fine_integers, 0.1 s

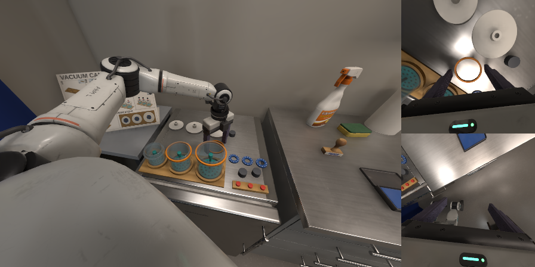R 400 -300 245, 0 0 -100, -11 -99 0, 128. L 511 279 13, -1 0 -100, 97 -23 -1, 99. Base. Head 40 42. Camera 134 54 479, 57 48 -67, 64 -76 0
39995,-30023,24496,-31338,1715,-26,12800,51105,27872,1292,-24637,-19440,68,9875,0,0,0,7007,7331

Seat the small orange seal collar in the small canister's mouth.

39996,-30049,24506,-31339,1714,-26,12800,51112,27872,1298,-24637,-19440,68,7575,-7,-2,1,6989,7331
